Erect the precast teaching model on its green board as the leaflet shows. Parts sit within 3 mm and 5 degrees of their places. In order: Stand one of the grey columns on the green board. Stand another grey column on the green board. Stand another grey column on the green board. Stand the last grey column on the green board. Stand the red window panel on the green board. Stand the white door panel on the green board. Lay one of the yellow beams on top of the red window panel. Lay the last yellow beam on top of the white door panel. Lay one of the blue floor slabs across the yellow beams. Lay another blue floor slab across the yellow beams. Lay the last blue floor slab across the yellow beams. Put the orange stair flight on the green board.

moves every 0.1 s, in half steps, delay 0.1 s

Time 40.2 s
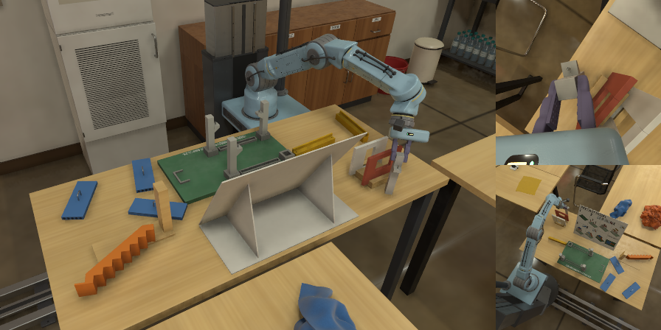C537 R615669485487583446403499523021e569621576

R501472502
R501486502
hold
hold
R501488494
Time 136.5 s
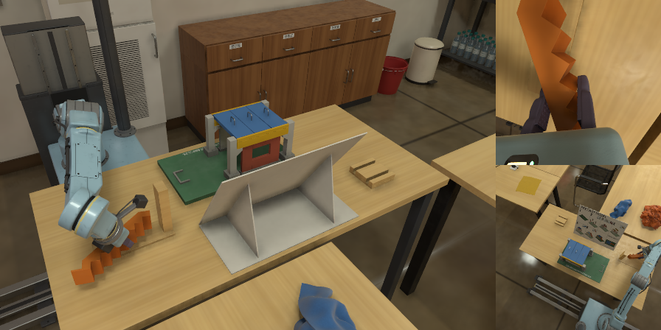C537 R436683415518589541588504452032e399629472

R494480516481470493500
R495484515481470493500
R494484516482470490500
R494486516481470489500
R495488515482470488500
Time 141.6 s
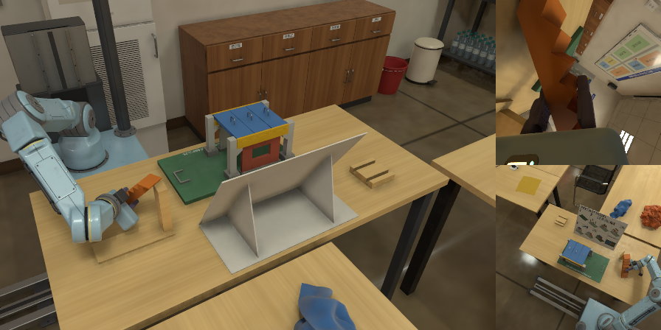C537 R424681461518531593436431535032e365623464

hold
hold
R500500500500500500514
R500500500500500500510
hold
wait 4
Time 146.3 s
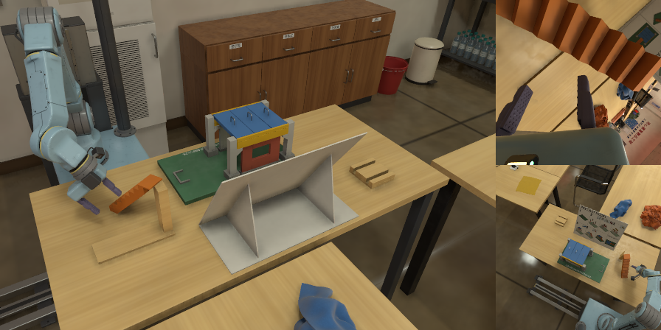C537 R423672446559581500577444529066e371584510

R500500500502508503500
hold
hold
R498500501505514504500
R497498499510528508500
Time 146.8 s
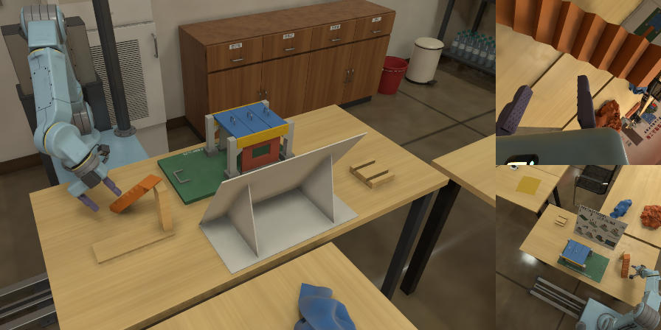C537 R423672446556583497582446519066e372583513

R498498501511534509500
R497498499513536508500
R497498502513536508500
R497498502513536506500
R498500501513536506500e517500515
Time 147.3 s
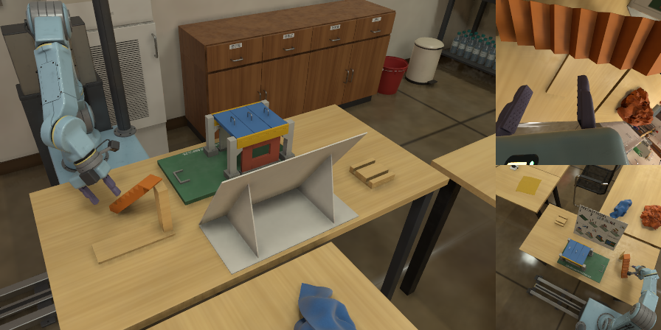C537 R422672446547588490587452485066e375582517

R498500501515534505500
R499500503515534505500
R497498502514536503500
R498498504516534502500
R498500504516534502500
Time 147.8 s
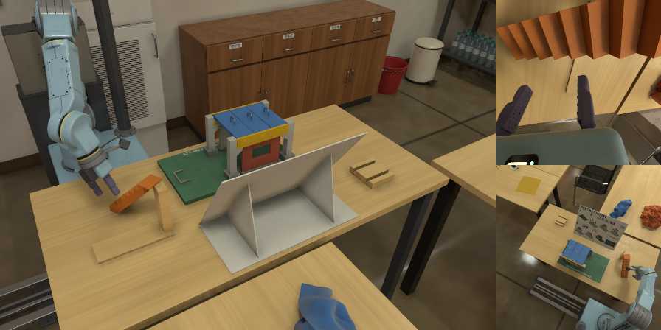C537 R421671447539591487577460451066e379582520

R498500504514536500500
R499500506513536498500
R498500504515534497500
R499500503517534496500
R499500503516536495500
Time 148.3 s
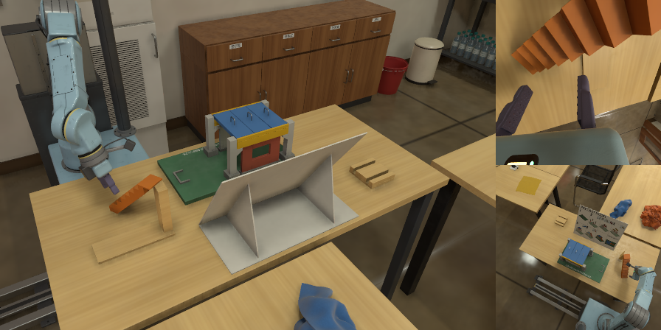C537 R421671448536592488559467426066e380582522

R501502504514534496500
R501502504513534494500
R499500503514534493500
R499500503513534491500
R501502502512536492500
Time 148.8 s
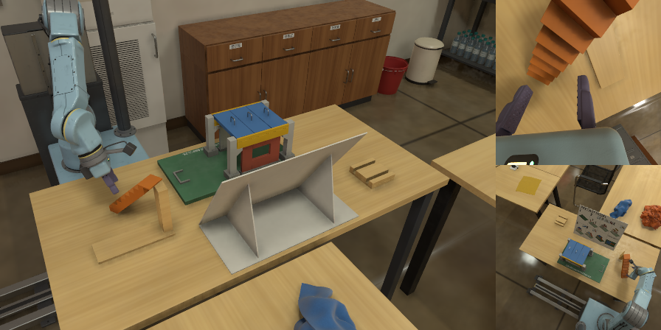C537 R421671449537592488529477407066e381582523

R501500504511536491500
R501500504511534488500
R499500503511534488500
R499502503509534489500
R501500504508534487500
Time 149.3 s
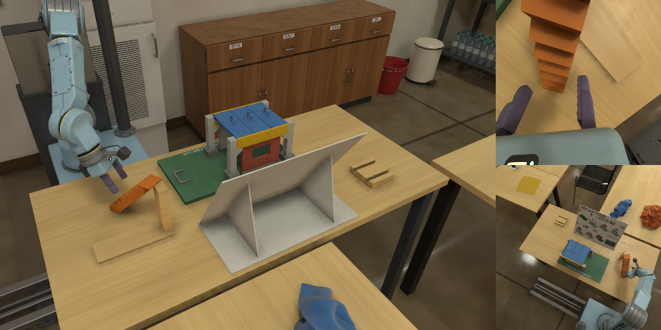C537 R421672450541590485495486401066e381581524

R501500504507534486500
R501502504507536486500
R501504504506534487500
R499504506505530489500
R500506507503524491500
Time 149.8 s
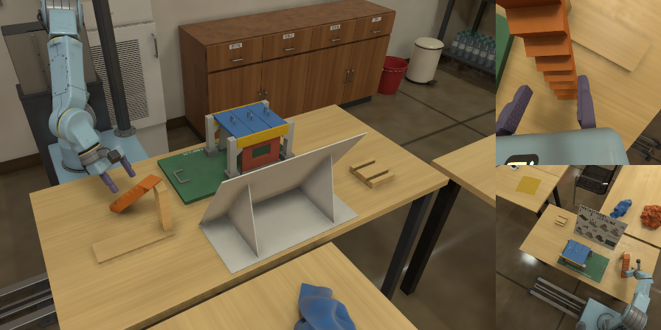C537 R421672451546586477462496408066e379580527

R503510508501512494500
R503514505501504497500
R504510502
hold
hold
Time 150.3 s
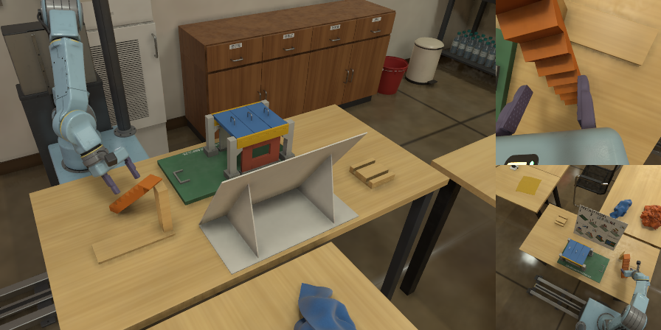C537 R422675452547584473451499413066e379580527

hold
R508514494
R515526490e531512482
R518532488498502501500
R516528492498500501493
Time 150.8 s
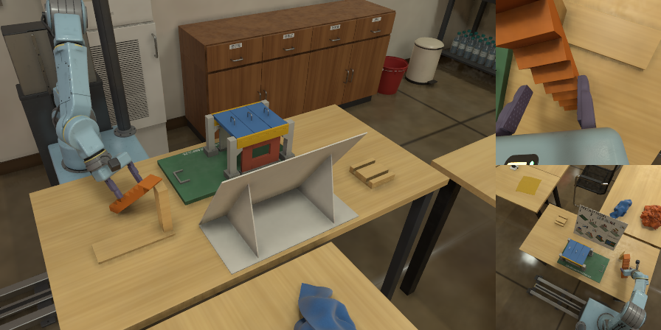C537 R424679451547584473451499413066e382581525

R514524496500500500500
R512516497
R507508500
hold
hold
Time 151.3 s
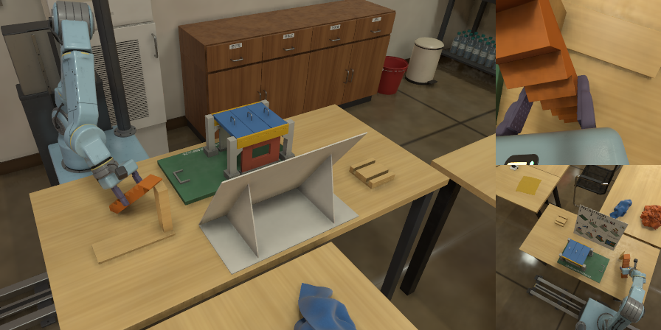C537 R427683450547584473451499413059e387583522

R500500500500500500481
hold
hold
hold
R500498500
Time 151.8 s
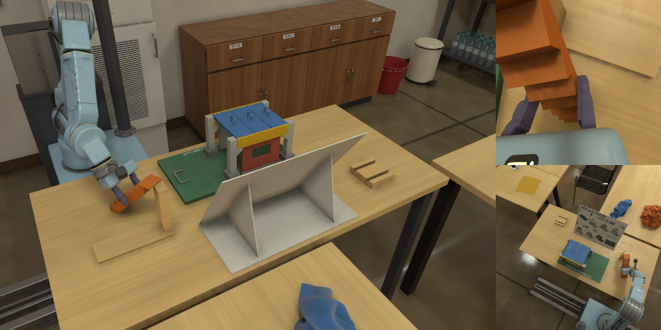C537 R427683450547584473451499413050e387583522

R500492500
R500484500
R500476500
R500474500
R498480501
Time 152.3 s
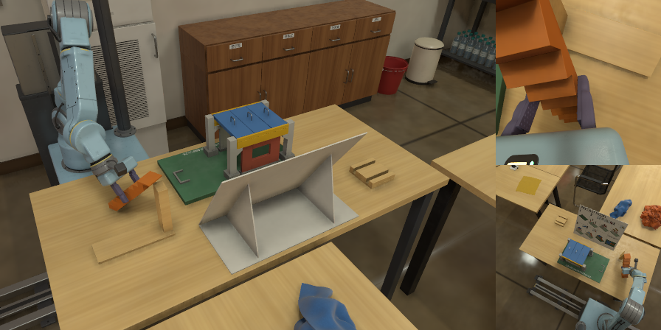C537 R427680450547584472451498413050e386583523

hold
hold
hold
R501484502
R505472504502498499500
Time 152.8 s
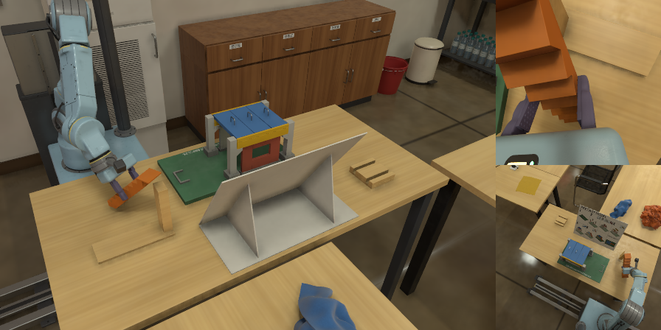C537 R427678450546584472451498413050e385582525

R515472516502494499500
R529482529500490500500
R543488544500480500500
R551492552501470502500
R553496551501466502500
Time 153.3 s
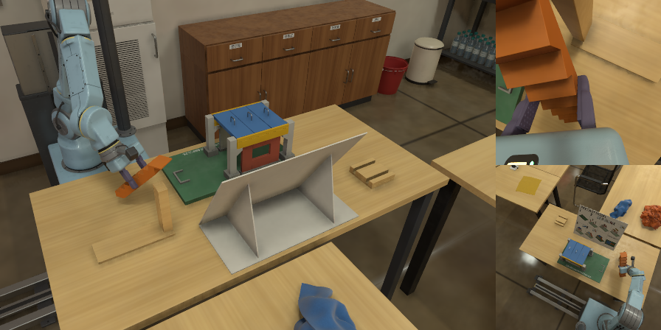C537 R434673457549584478462499408050e383580529

R554496553503464501500
R551496552503464501500
R551494552500464500500
R552494554500464500500
R551496552501464502500
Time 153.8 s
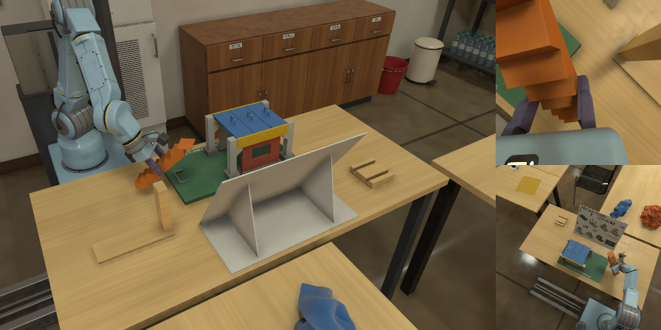C537 R449672472552585496495499400050e385581531

R551496552501464502500
R551496552501466502500
R551494552500464500500
R550496551500464500500
R549494552501464502500
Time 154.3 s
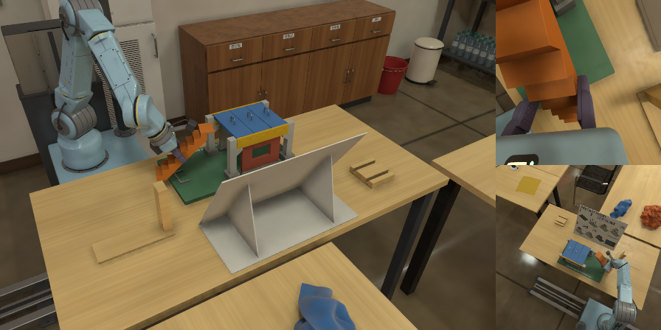C537 R463671486550586514528499404050e390582531

R550494554501466502500
R548500547500474500500
R541504540500482500500
R528510527500490500500
R513516513
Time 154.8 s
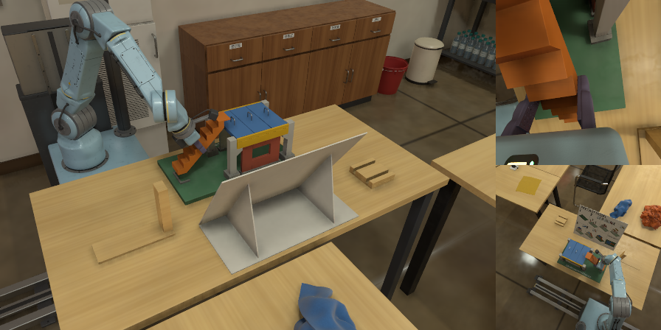C537 R475672500544586525551499414050e398585532

R502520503
R498520501
R497512499501500502500
hold
R500498500
